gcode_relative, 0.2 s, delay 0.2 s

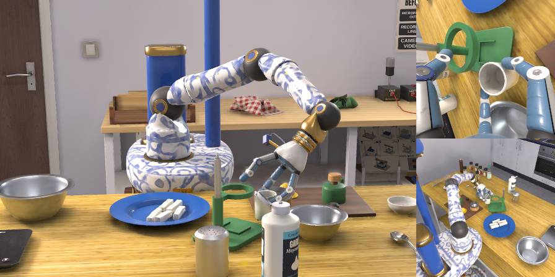R 549 228 103, 21 -67 -72, -20 69 -70, 79, tips 0 -66 149, 33 18 148, -34 18 148. Base. Camera 2168 -21 641, -97 7 -24, 7 100 -1

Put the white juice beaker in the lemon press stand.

G91 G1 X6.0 Y-22.6 Z-1.5 A0.0 B0.0 C0.0 S63.8
